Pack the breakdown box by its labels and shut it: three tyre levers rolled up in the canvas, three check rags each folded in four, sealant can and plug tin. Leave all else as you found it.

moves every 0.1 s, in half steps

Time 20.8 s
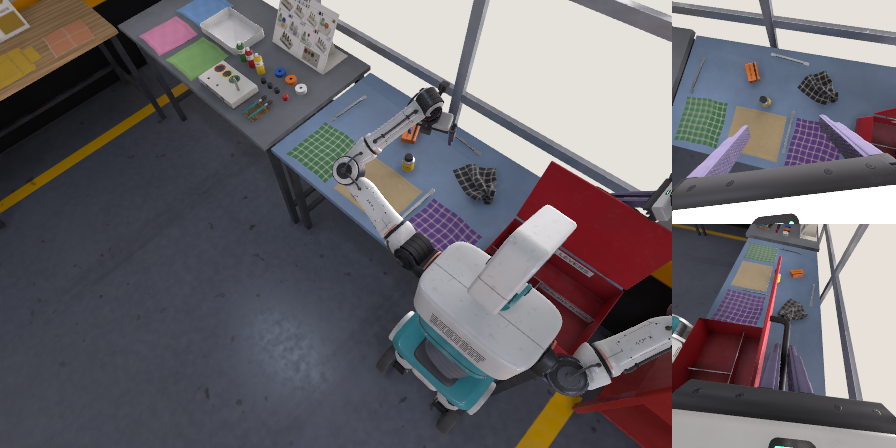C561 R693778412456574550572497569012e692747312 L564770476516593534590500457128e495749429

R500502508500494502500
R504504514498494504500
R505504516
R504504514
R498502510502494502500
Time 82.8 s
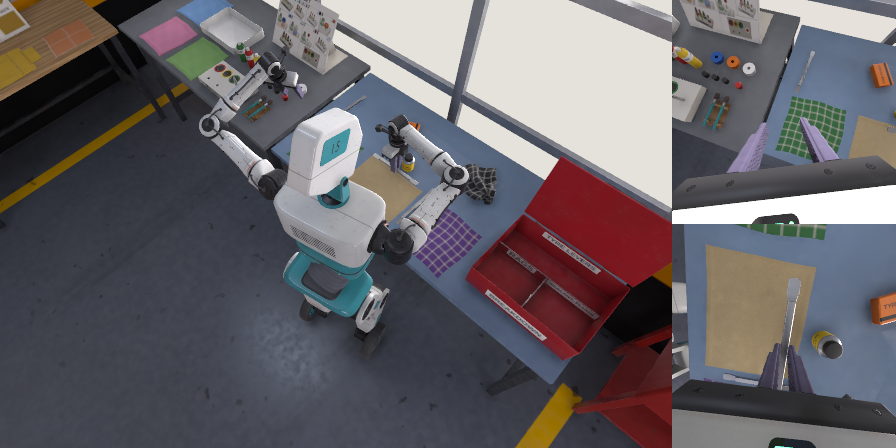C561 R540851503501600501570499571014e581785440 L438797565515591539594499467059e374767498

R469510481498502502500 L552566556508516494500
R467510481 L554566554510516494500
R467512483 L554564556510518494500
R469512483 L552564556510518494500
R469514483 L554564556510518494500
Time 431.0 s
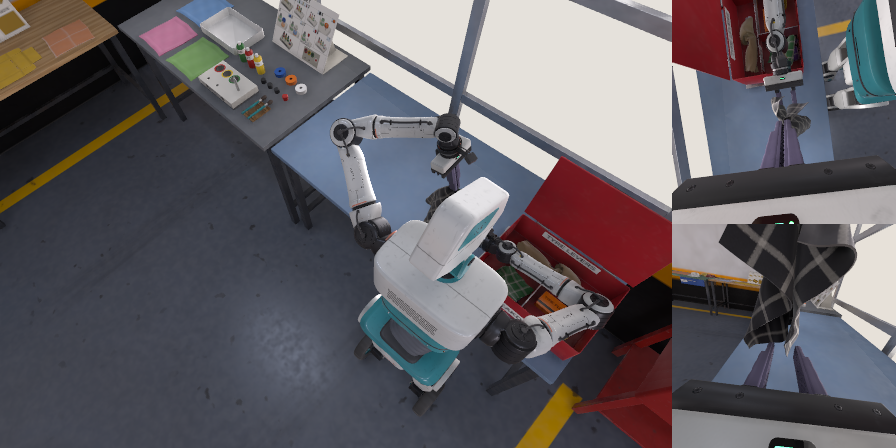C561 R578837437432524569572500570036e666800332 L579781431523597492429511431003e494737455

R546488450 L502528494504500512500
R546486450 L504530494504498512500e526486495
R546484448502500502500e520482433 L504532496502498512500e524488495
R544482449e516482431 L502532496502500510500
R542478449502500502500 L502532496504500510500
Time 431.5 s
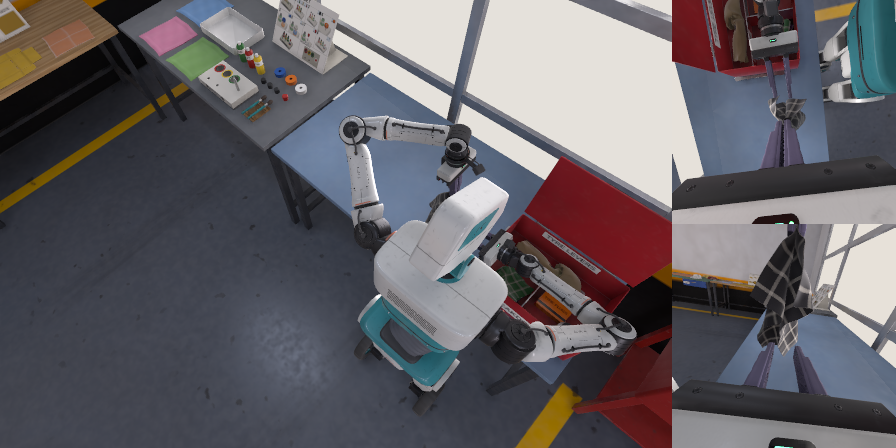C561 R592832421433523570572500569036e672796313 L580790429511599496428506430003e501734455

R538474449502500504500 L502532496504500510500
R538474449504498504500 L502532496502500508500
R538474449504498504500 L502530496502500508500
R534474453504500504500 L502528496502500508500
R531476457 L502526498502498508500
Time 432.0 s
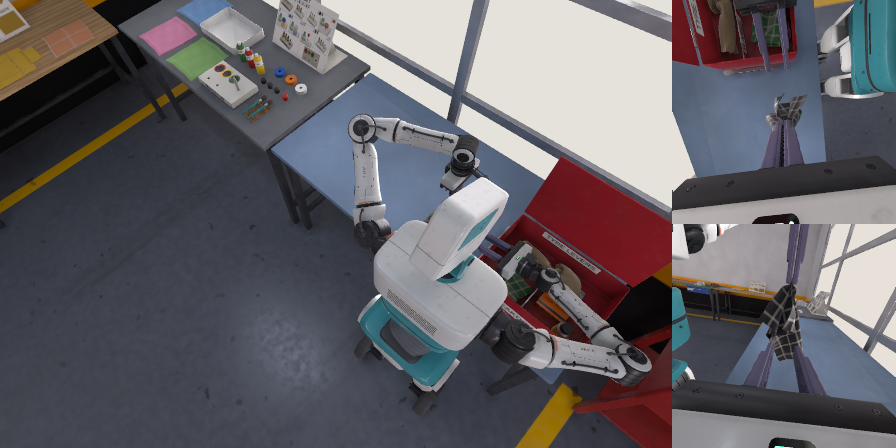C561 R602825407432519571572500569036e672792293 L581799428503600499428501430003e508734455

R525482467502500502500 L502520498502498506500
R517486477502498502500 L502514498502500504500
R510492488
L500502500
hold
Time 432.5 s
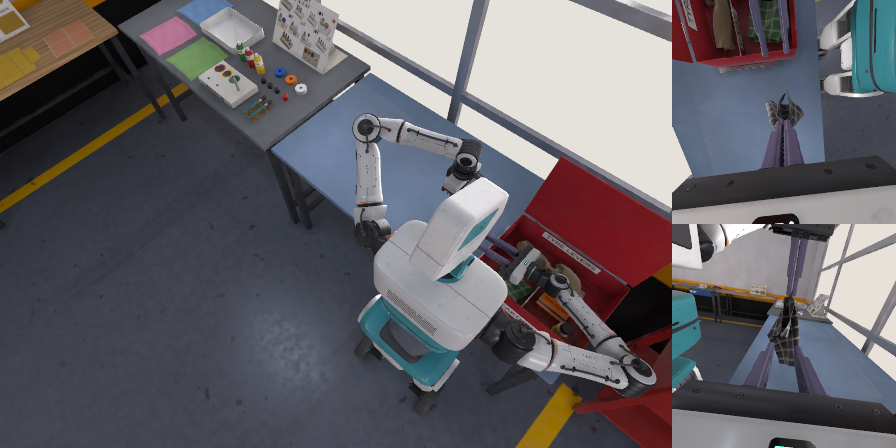C561 R605823403431517571572500570036e671790285 L581801428500600500429500430003e511734455

hold
hold
hold
L500500500
hold
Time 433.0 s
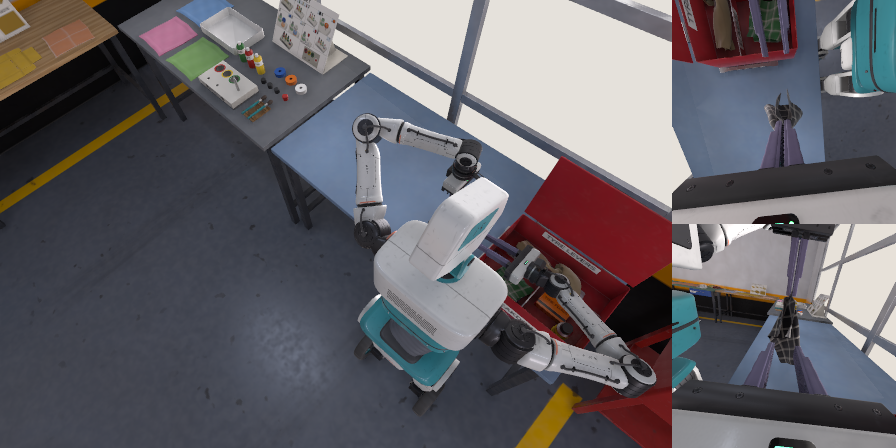C561 R605823403431517570572500570036e671790286 L581801428500600500428500430003e511734455

hold
hold
hold
hold
hold
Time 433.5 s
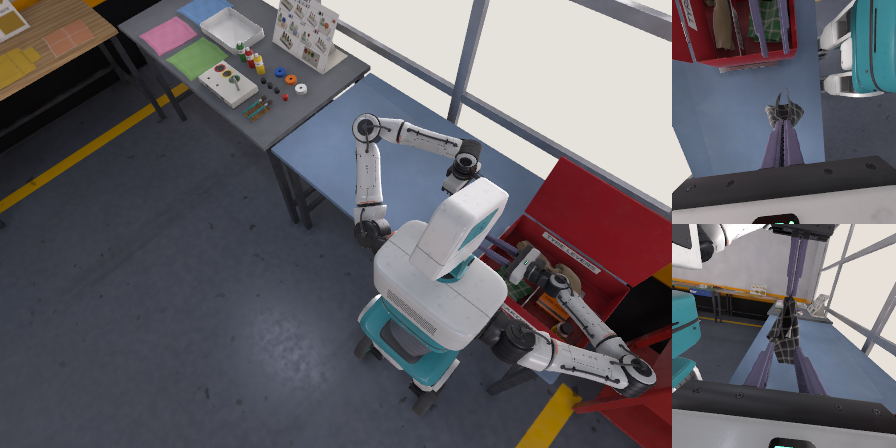C561 R605823403431517570572500570036e671790286 L581801428500600500428500430003e511734455

hold
hold
hold
hold
hold
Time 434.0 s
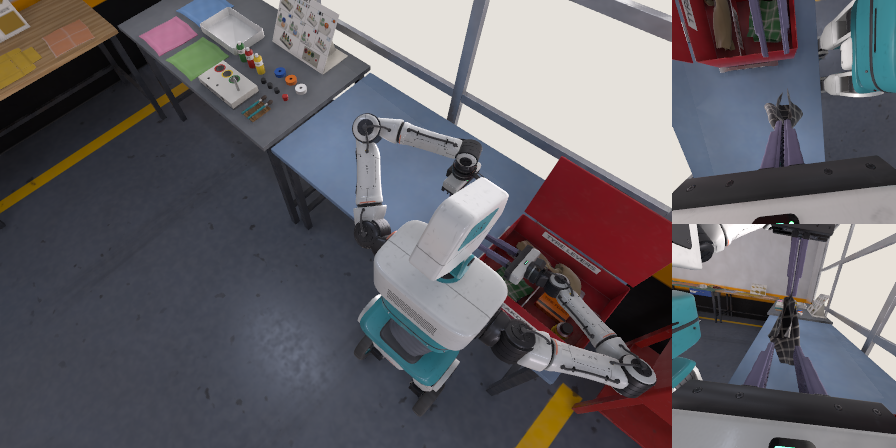C561 R605823403431517570572500570036e671790286 L581801428500600500428500430003e511734455

hold
hold
hold
hold
hold
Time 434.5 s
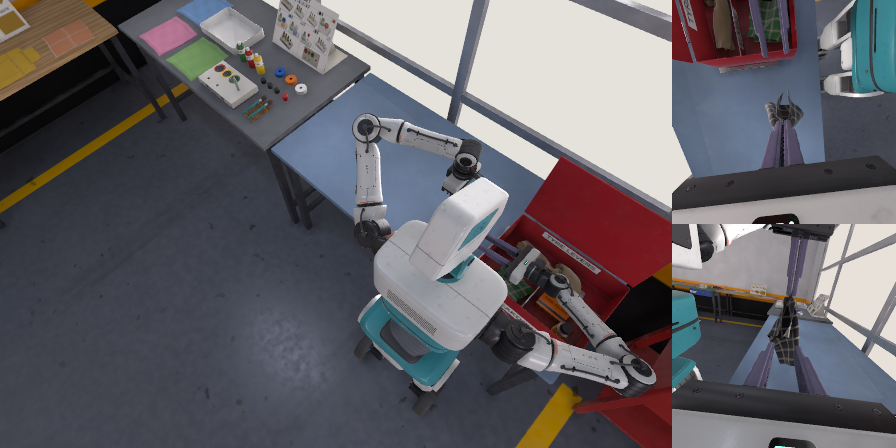C561 R605823403431517570572500570036e671790286 L581801428500600500428500430003e511734455

hold
hold
hold
hold
hold
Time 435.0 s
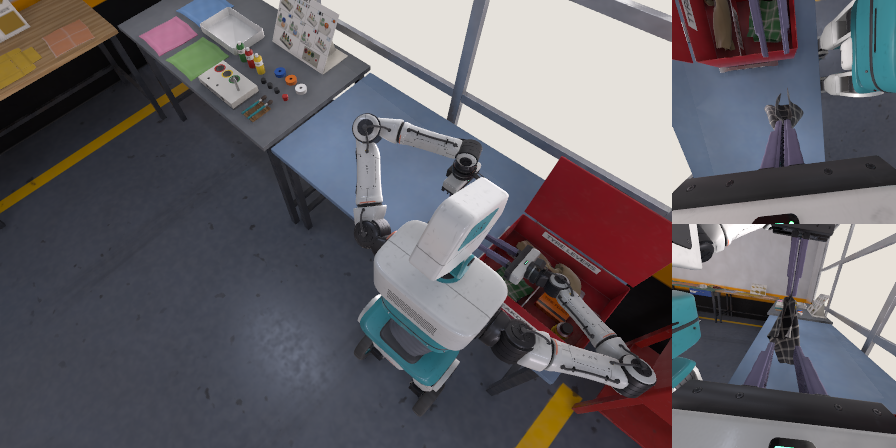C561 R605823403431517570572500570036e671790286 L581801428500600500428500430003e511734455

hold
hold
hold
hold
hold
hold
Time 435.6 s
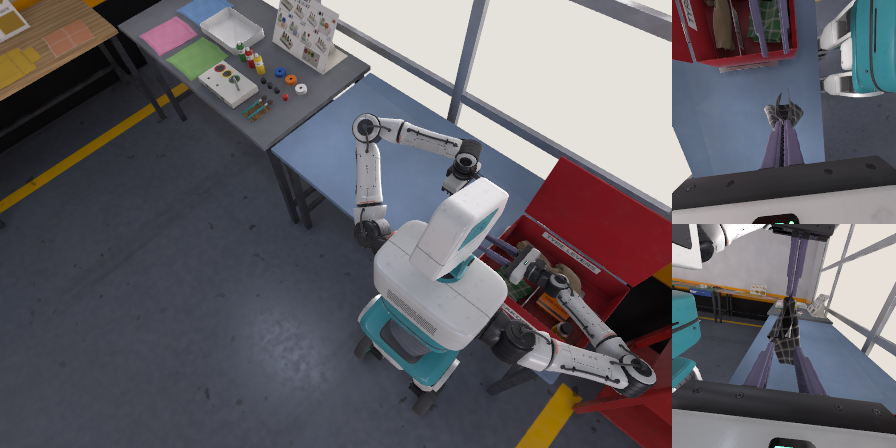C561 R605823403431517570572500570036e671790286 L581801428500600500428500430003e511734455

hold
hold
hold
hold
hold
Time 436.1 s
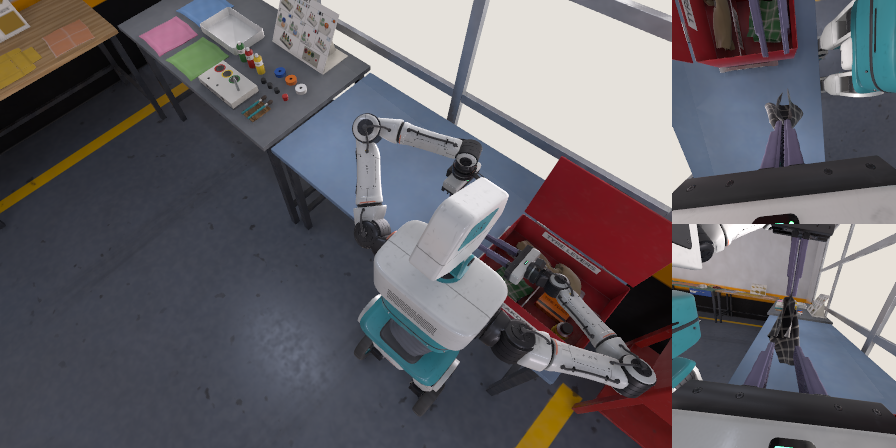C561 R605823403431517570572500570036e671790286 L581801428500600500428500430003e511734455

hold
R496500502500500502514
R480502515502500504500
R465506531506500506500
R459506537506502506500
R457506537506502506500
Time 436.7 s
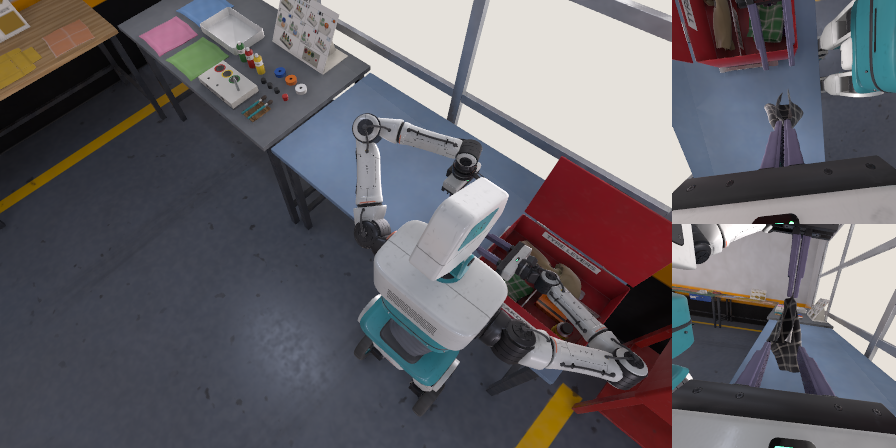C561 R599824408431513571572500570050e671796292 L581801428500600500429500430003e511734455

R457504535508500506500
R461504533506500506500e491538542
R477504521e495520526
Re498504508
hold
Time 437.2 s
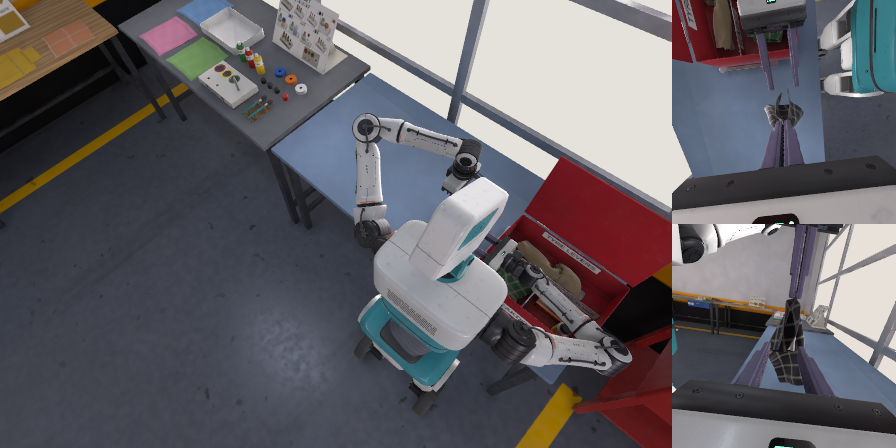C561 R591825415430507571572500570050e669804300 L581801428500600500428500430003e511734455

hold
hold
hold
hold
hold
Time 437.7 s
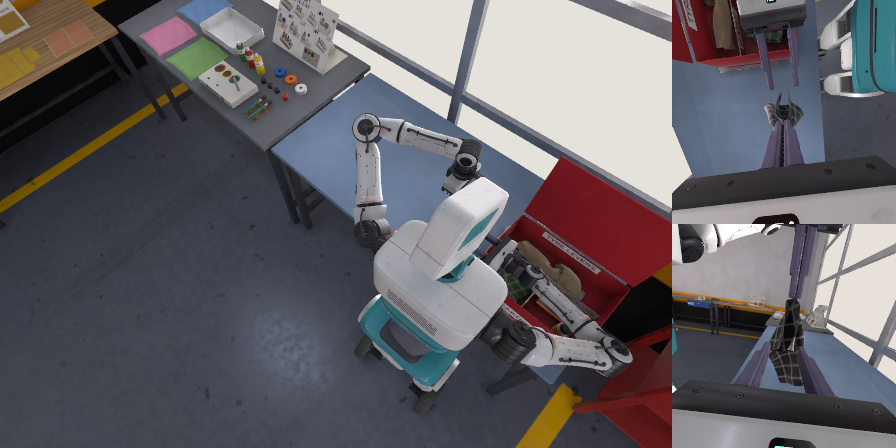C561 R591825415431507572572500570050e669804300 L581801428500600500428500430003e511734455

hold
hold
hold
R484500515502500500526
R469502529
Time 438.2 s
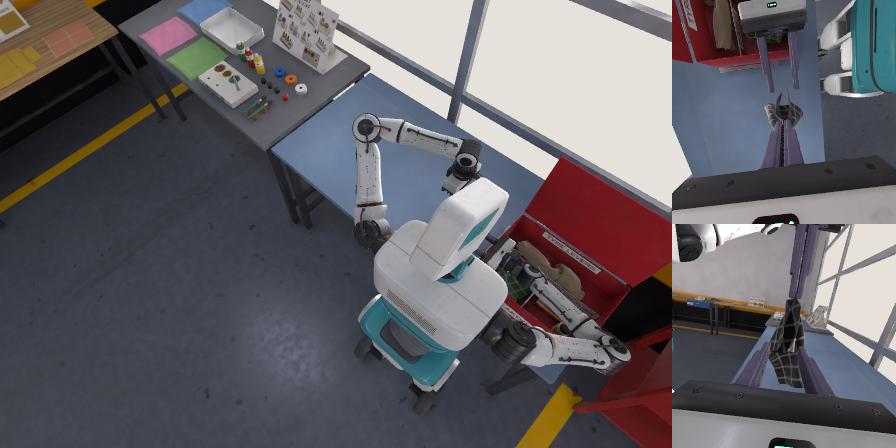C561 R590825416431507572572500570050e669805302 L581801428500600500428500430003e511734455

R461502535
R463504533
R465504533
R467502531
R479502519
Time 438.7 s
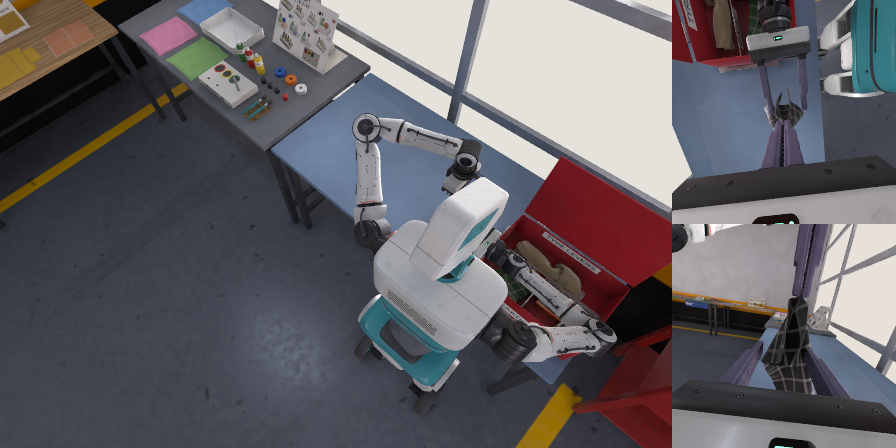C561 R579825426430506572572499570076e667809315 L581801428500600500428500430003e511734455

hold
hold
hold
hold
hold
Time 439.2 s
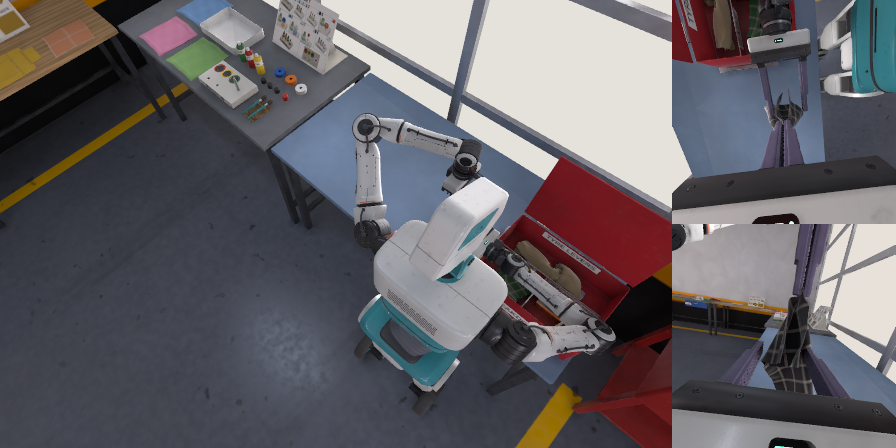C561 R579826426431507572572499570076e666810316 L581801428500600500428500430003e511734455

hold
R500498500500498500460
R500498500500498500460
R500500500500500500460
hold
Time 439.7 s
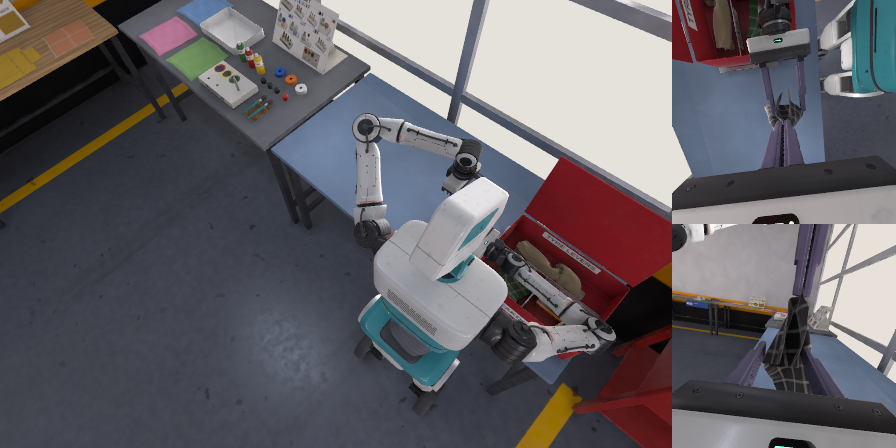C561 R579826426430507571571499570055e667809316 L581801428500600500428500430003e511734455

R500500500500500500460
R500500500500500500490
R500500500500500500490
R500500500500500500490
R500500500500500500490
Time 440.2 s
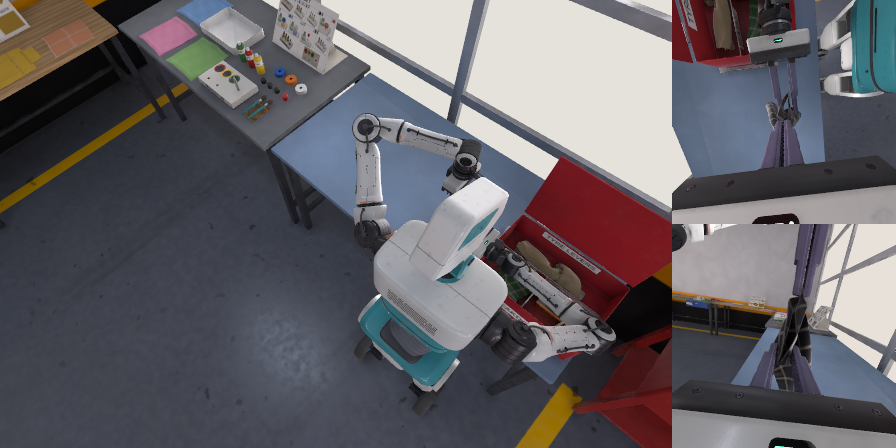C561 R579826426430507571571499570034e667810316 L581801428500600500428500430003e511734455

R500500500500500500490
R500500500500500500490
R500500500500500500492
R500500500500500500492
R500500500500500500492
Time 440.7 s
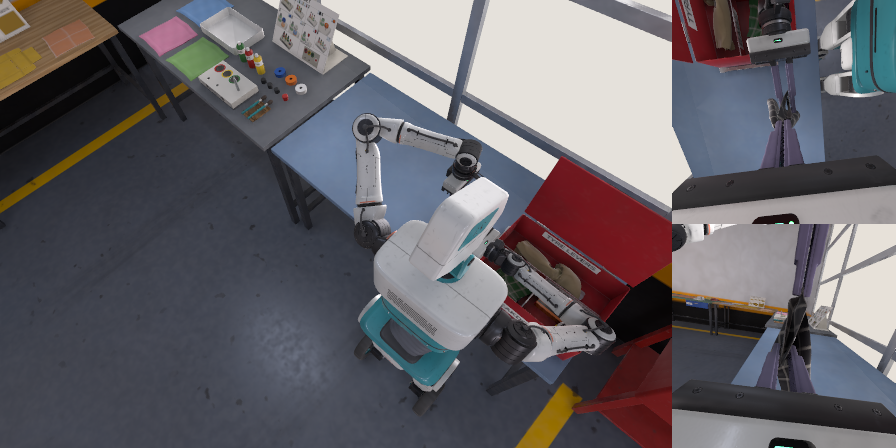C561 R579826426430507571571499570008e667810316 L581801428500600500428500430003e511734455

hold
R500500500500500500495
hold
hold
hold
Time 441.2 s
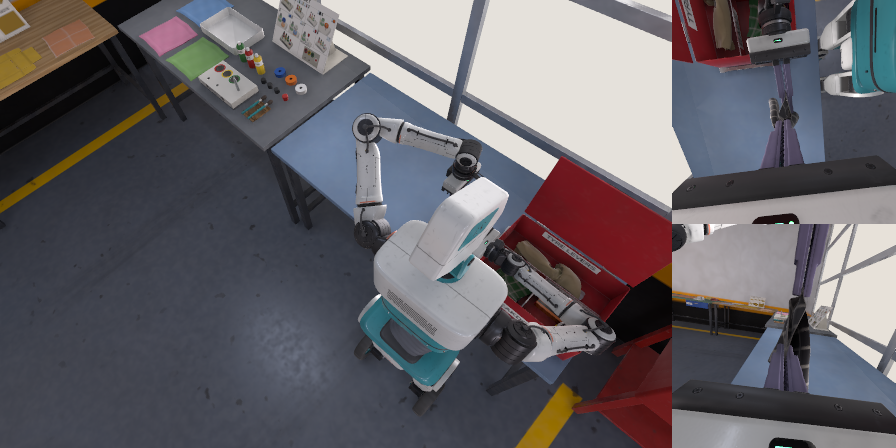C561 R579826426430507571571499570003e667810316 L581801428500600500428500430003e511734455

hold
hold
hold
hold
hold
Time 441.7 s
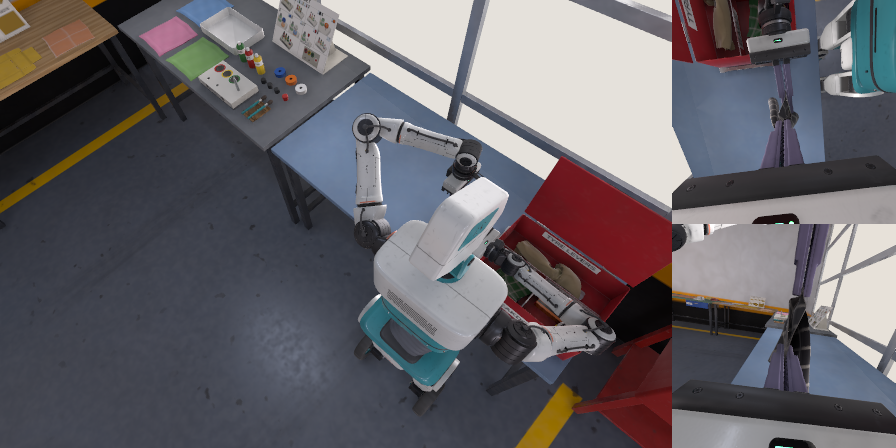C561 R579826426430507571571499570003e667810316 L581801428500600500428500430003e511734455

hold
hold
hold
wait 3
R504490498496500496500 L500496502
R510480494490500488500 L500490502500500498500
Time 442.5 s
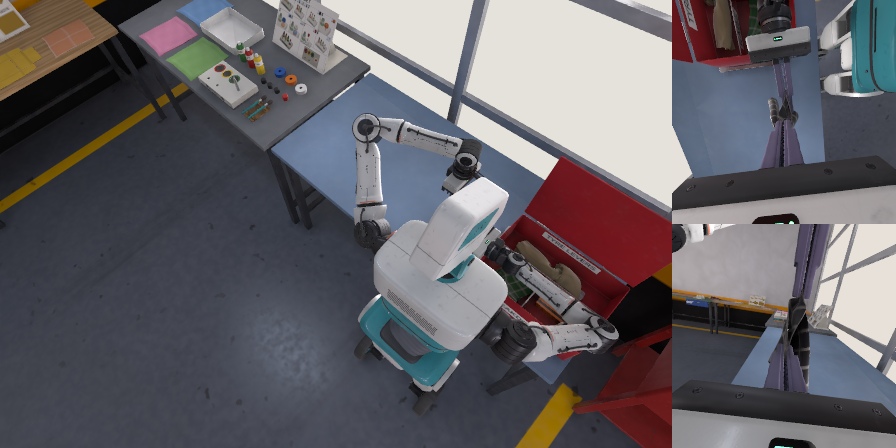C561 R580824426430510571571499570003e668807316 L581801428500600500428501430003e511734455

R516474491483502483500 L500486504
R518468489481502479500 L498482504500500496500
R520464489481502475500 L498480506
R522464487479502475500 L498482506500500496500e486494496
R522464487479502475500 L500482506498500496500e486494496
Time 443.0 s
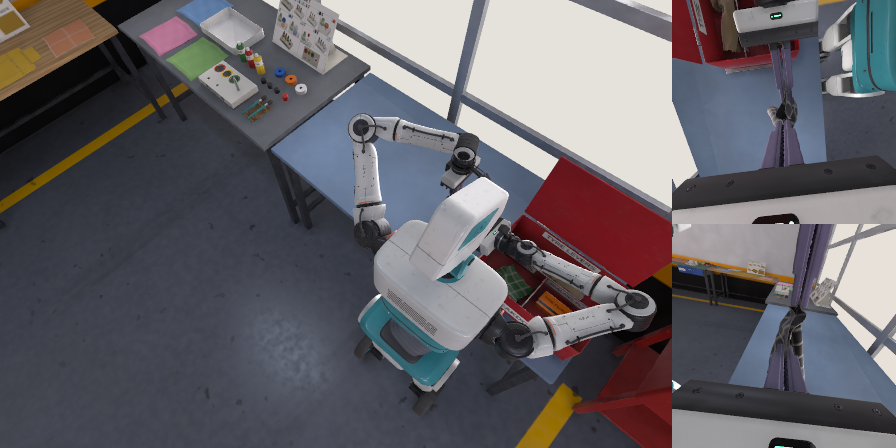C561 R585815422437536569573497569003e673768322 L581796430504600500429503430003e508733455

R522464489481502475500 L500482504500500496500
R522464489481502475500 L500480504500500494500
R522462489479502475500 L500480504500500494500
R520460489479502475500 L500480504500500494500
R520462489481502475500 L502482504500500494500
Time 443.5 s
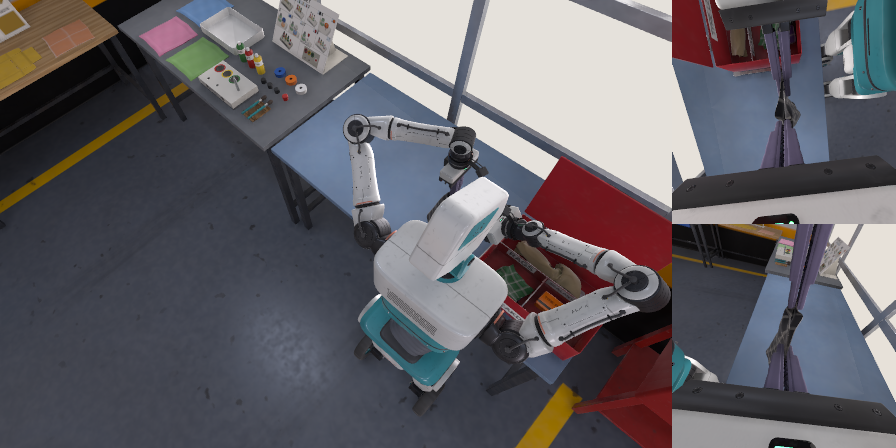C561 R591805419449562560573493568003e655726322 L581791431509600499429506430003e504733455

R522462489481502475500e383394486 L504480502500502494500
R522462489481502475500e381412486 L504480502500502494500
R520462489481502477500e391434486 L504480502498500494500
R520464487481502477500e406454489 L504482502498500494500
R522464487481502475500e422468491 L506482502500500492500
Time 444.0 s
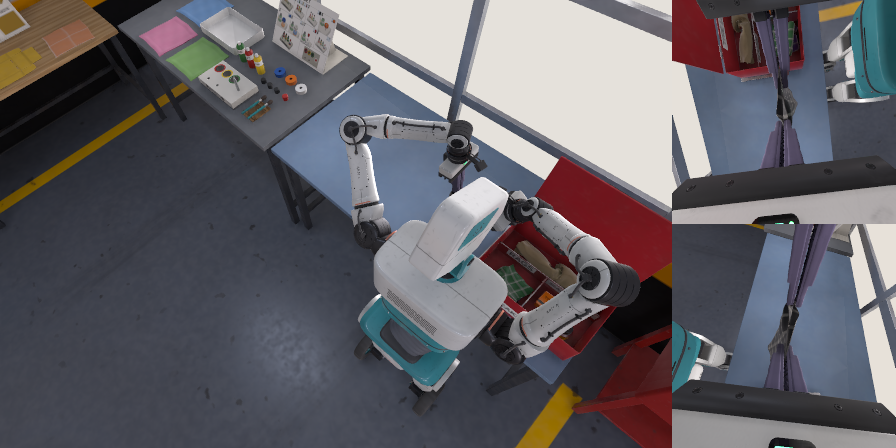C561 R596796416465580549572489568003e625704318 L582786431515599498428509431003e502733454

R522464487481502477500e436478494 L508484500500500492500
R520466487481502479500e450486498 L508486498500500494500
R520470489483502481500e464492501 L508490498502500494500
R516476491487500484500e476496501 L508494500502500496500
R512482492492500488500e486498500 L504496500500500498500
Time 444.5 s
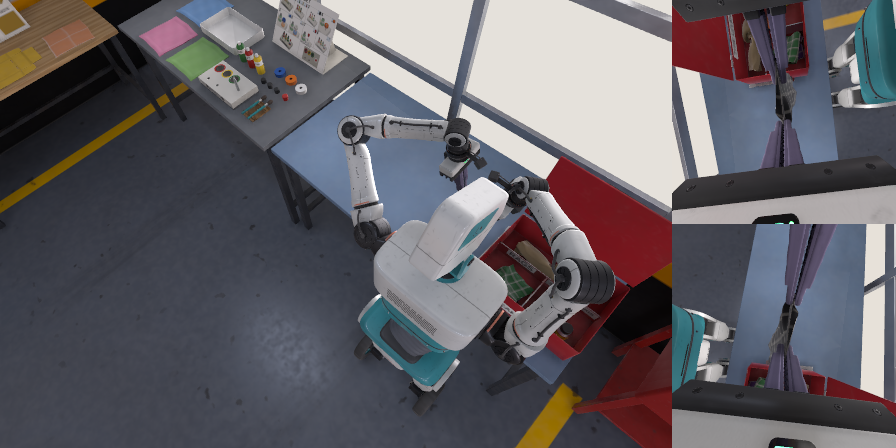C561 R601787413484592535571486569003e612700318 L585782430522597497429514431003e500733454

R508488496496500494500
L498502502
hold
hold
hold
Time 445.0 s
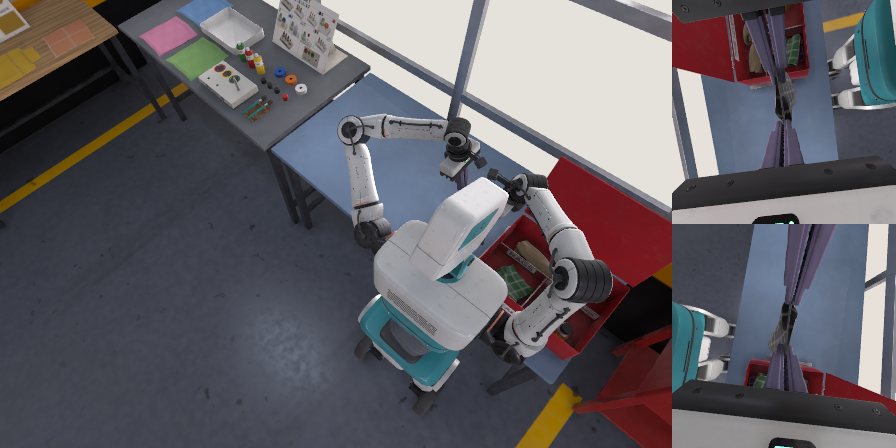C561 R602786413486593534571486569003e611700319 L585781429523597496429514431003e500733454

hold
hold
hold
hold
hold
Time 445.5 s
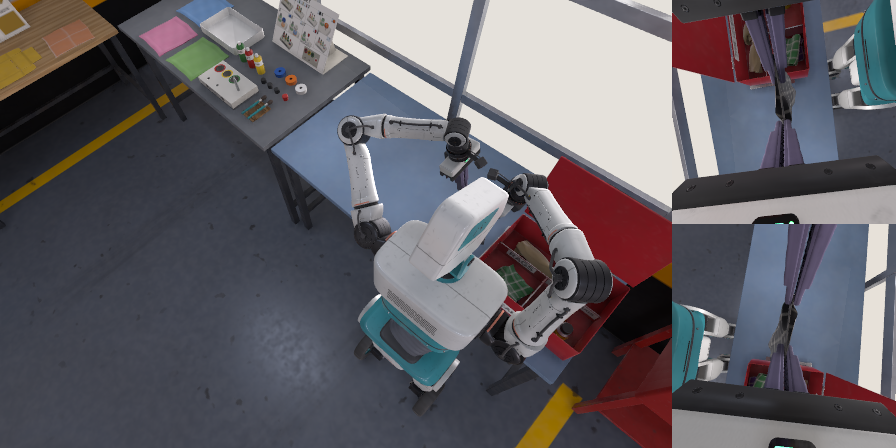C561 R602786413486593534571486569003e611700319 L585781429523597496429514431003e500733454

hold
R516496489500498500500e522502487 L512500496
R531492479500498498500e539504475 L530494485504500502500
R549490466500500498500e553508464 L545492472
R561486460500500496500e563512456 L555488466504498500500
